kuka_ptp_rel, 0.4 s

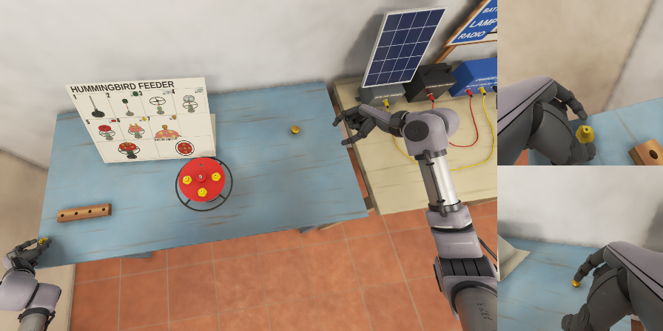R joints 10 37 103 65 -71 23, 521 -331 228, -9 62 -78, 99 0 -11, 32, tips 15 14 125, 23 78 126, 5 44 74, -11 40 66, -27 38 59. L joints -20 41 68 -9 -21 135, 362 657 28, 63 -14 -77, -5 -99 14, 19, tips 15 -23 124, 23 -71 126, 5 -43 74, -11 -40 66, -27 -38 59. Torso joints 618. Base. Camera 215 -8 855, 36 -5 -93, -15 -99 0

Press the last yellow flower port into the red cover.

R: PTP_REL {A1 0.06, A2 0.03, A3 -0.05, A4 0.03, A5 -0.02, A6 -0.03}
L: PTP_REL {A1 0.04, A2 -0.05, A3 0.02, A4 -0.01, A5 -0.04, A6 -0.04}
L: GRIP(11.8)
L: SET_thumb({thumb_x -0.1, thumb_y -4.9, thumb_z 0.0})
L: SET_index({index_x -0.7, index_y 6.0, index_z 0.0})
